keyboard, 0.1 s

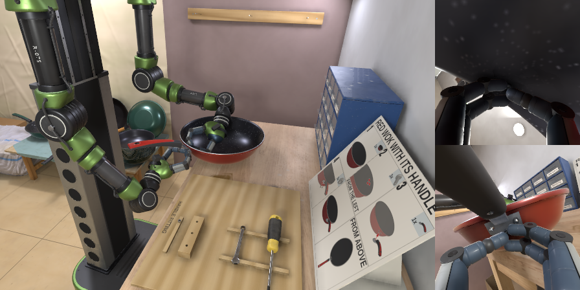R -98 510 859, 79 -34 51, 60 24 -77, 0, tips 0 -7 129, 12 9 132, -12 2 128. L -93 495 857, -78 31 -54, 61 53 -58, 0, tips 0 7 129, 12 -9 131, -12 -3 128. Base. Camera 1439, 1 49 87, 100 -2 0

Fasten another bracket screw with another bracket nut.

L> d1 w1 k6 e3 l4
